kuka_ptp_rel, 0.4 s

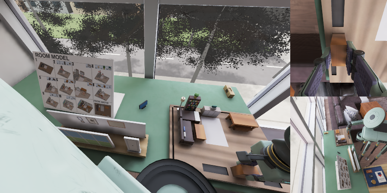R joints 111 100 -70 141 104 -96 97, 466 -208 78, 6 -13 -99, 91 42 0, 27. Torso joints 567. Base. Head 34 48. Camera 221 44 515, 55 37 -74, 56 -83 0

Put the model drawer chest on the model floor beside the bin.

PTP_REL {A1 -0.05, A2 0.05, A3 -0.10, A4 0.04, A5 -0.07, A6 0.00, A7 0.35}
GRIP(42.2)
